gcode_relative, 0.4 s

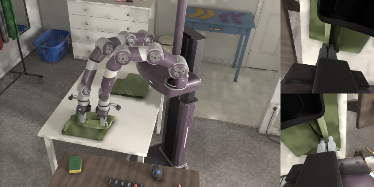R 554 -55 94, 13 4 -99, 64 76 12, 11. L 446 18 88, 5 -3 -100, -64 -77 -1, 8. Base. Camera 880 1254 1264, -39 -71 -59, -89 46 3

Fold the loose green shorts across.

T1 G91 G1 X22.8 Y27.7 Z-32.0 A0.4 B-1.3 C0.0 S6.4
T2 G91 G1 X20.8 Y26.1 Z-29.0 A-0.7 B-0.7 C0.0 S5.2
